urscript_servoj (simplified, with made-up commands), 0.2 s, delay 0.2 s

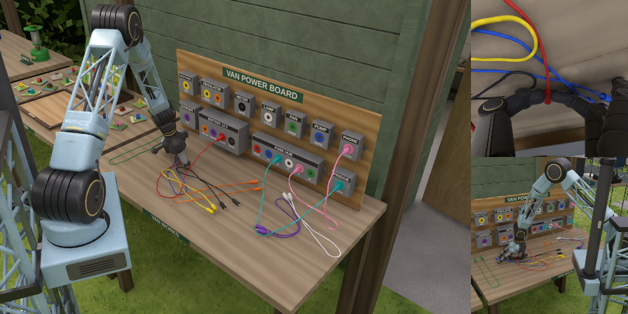R joints -60 46 -2 109 -40 14 -1, 463 564 5, 28 12 -95, -15 99 8, 7, tips 0 -19 157, 30 116 164, 0 11 160, -30 109 169. Torso joints 533. Base. Camera 178 -888 985, 29 79 -54, 94 -34 1
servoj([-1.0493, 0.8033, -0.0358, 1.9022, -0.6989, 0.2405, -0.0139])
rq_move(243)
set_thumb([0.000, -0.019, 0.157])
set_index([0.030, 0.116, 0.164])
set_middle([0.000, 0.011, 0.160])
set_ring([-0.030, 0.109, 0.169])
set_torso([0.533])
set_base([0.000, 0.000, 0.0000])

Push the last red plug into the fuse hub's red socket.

servoj([-1.0508, 0.8024, -0.0355, 1.8995, -0.6982, 0.2524, -0.0148])
rq_move(255)
set_thumb([0.000, -0.006, 0.151])
set_index([0.030, 0.109, 0.170])
set_middle([0.000, -0.009, 0.147])
set_ring([-0.030, 0.107, 0.170])
set_base([0.000, 0.000, 0.0001])
